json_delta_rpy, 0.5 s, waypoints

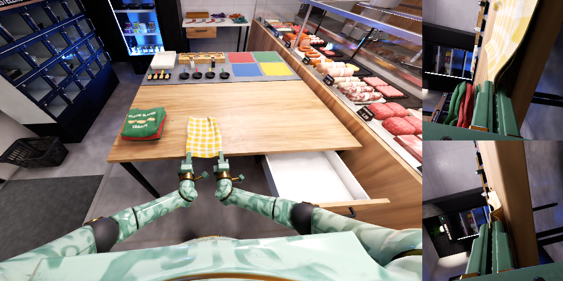R 511 -83 823, 100 -2 -9, -9 0 -100, 3. L 515 79 825, 99 -2 -11, -11 0 -99, 3. Base. Head -4 52. Camera 119 -5 1438, 62 -4 -78, -7 -100 0

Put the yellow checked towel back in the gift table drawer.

{"right": {"position": {"x": 10.1, "y": 0.0, "z": 99.6}, "rotation": {"roll": 0.5, "pitch": 33.6, "yaw": -0.2}, "grip": 0.01}, "left": {"position": {"x": 10.3, "y": 0.3, "z": 95.8}, "rotation": {"roll": -0.2, "pitch": 33.1, "yaw": -0.1}, "grip": 0.01}, "base": {"forward": 0.1, "left": 0.1, "turn_left": 0.0}}
